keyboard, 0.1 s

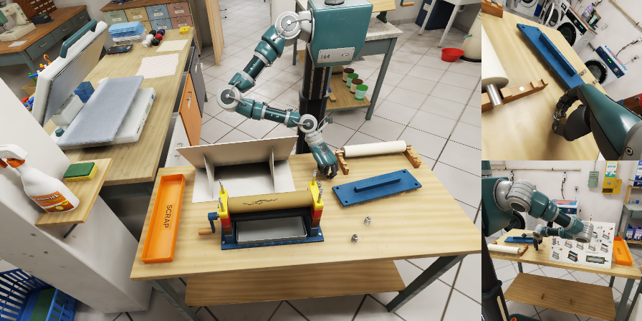R 275 788 686, 3 100 -4, 54 -5 -84, 29, tips 15 25 125, 24 68 125, 6 69 126, -10 41 63, -22 38 57. Base. Camera 1630, -7 71 70, 100 10 0

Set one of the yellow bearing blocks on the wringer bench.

> r8 little 0 0 1
